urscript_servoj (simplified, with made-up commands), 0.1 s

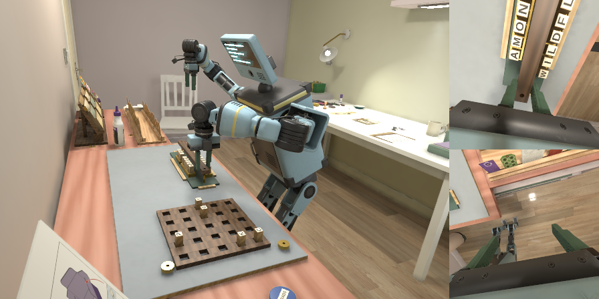R joints 168 62 -105 105 -55 116 -132, 365 -349 1257, 0 0 -100, 0 -100 0, 110. L joints 129 52 -93 99 -79 97 -42, 503 290 1063, 0 0 -100, -100 0 0, 28. Torso joints 436. Base. Camera 836 1257 1509, -37 -86 -35, -92 38 4
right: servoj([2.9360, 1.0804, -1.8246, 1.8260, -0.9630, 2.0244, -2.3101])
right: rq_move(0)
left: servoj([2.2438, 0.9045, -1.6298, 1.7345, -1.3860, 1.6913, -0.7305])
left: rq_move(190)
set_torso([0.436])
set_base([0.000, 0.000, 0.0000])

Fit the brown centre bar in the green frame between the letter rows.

right: servoj([2.9365, 1.0800, -1.8246, 1.8267, -0.9626, 2.0246, -2.3091])
left: servoj([2.2321, 0.9086, -1.6325, 1.7433, -1.3953, 1.6793, -0.7261])
left: rq_move(255)
